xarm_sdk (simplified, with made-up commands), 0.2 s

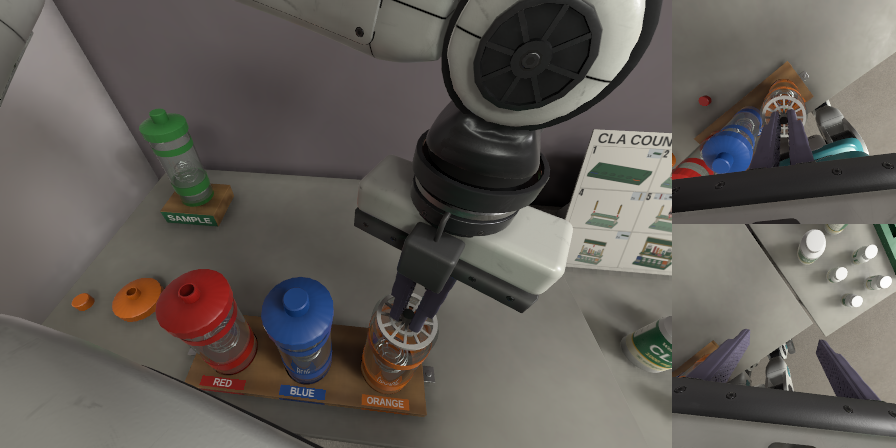R 368 -309 276, 1 0 -100, -50 -86 -1, 100. L 298 1 217, 0 0 -100, -26 -97 0, 11. Base. Head 21 48. Camera 144 28 508, 63 24 -74, 36 -93 0
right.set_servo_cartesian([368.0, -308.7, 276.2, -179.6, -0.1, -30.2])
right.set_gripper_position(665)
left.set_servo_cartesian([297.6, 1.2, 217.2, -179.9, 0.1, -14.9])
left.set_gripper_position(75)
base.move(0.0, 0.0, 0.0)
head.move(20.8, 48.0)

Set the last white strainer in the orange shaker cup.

left.set_servo_cartesian([297.6, 1.2, 210.2, -179.9, 0.1, -14.9])
left.set_gripper_position(1)
